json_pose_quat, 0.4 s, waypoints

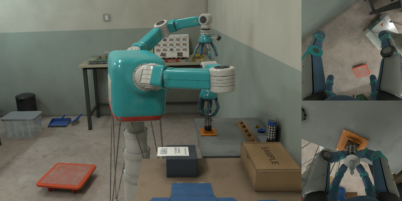R 320 -226 97, 0 0 -100, -58 -82 0, 31, tips 0 -22 123, 22 0 123, 0 23 123, -22 0 123. L 489 275 295, 0 0 -100, 0 -100 0, 126, tips 0 73 123, 73 0 123, 0 -73 123, -73 0 123. Base. Camera -206 -1588 583, 18 95 -28, 98 -19 -4
{"right": {"position": [0.320, -0.226, 0.097], "rotation": [0.002, 0.953, -0.302, -0.001], "gripper": 0.031, "thumb": [0.000, -0.022, 0.123], "index": [0.022, 0.000, 0.123], "middle": [0.000, 0.023, 0.123], "ring": [-0.022, 0.000, 0.123]}, "left": {"position": [0.489, 0.275, 0.295], "rotation": [0.001, 1.000, 0.001, 0.000], "gripper": 0.126, "thumb": [0.000, 0.073, 0.123], "index": [0.073, 0.000, 0.123], "middle": [0.000, -0.073, 0.123], "ring": [-0.073, 0.000, 0.123]}, "base": [0.000, 0.000, 0.000]}

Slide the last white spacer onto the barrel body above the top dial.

{"right": {"position": [0.323, -0.226, 0.124], "rotation": [0.002, 0.955, -0.296, -0.001], "gripper": 0.039, "thumb": [0.000, -0.026, 0.123], "index": [0.026, 0.000, 0.123], "middle": [0.000, 0.027, 0.123], "ring": [-0.027, 0.000, 0.123]}}
